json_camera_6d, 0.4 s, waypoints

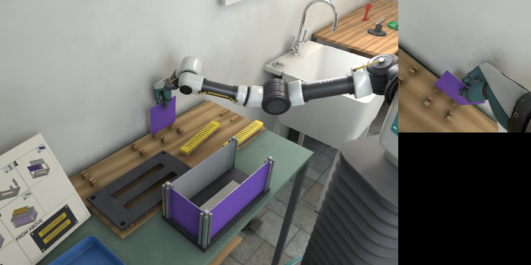R -142 -105 1371, -9 78 62, -82 -41 39, 0, tips 15 39 124, 22 53 126, 4 52 124, -13 49 122, -27 50 109. Base. Camera 1742, 4 -80 -60
{"arm": {"position": [-0.142, -0.105, 1.371], "rotation": [-0.559, 0.477, -0.679, -0.825, -0.406, 0.394], "gripper": 0.000, "thumb": [0.015, 0.039, 0.124], "index": [0.022, 0.053, 0.126], "middle": [0.004, 0.052, 0.124], "ring": [-0.013, 0.049, 0.122], "little": [-0.027, 0.050, 0.109]}, "base": [0.000, 0.000, 0.000]}

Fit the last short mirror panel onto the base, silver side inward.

{"arm": {"position": [-0.119, -0.122, 1.341], "rotation": [-0.401, 0.534, -0.745, -0.912, -0.313, 0.266], "gripper": 0.000, "thumb": [0.016, 0.052, 0.120], "index": [0.020, 0.044, 0.122], "middle": [0.004, 0.051, 0.124], "ring": [-0.012, 0.046, 0.120], "little": [-0.027, 0.050, 0.109]}, "base": [0.000, 0.000, 0.000]}
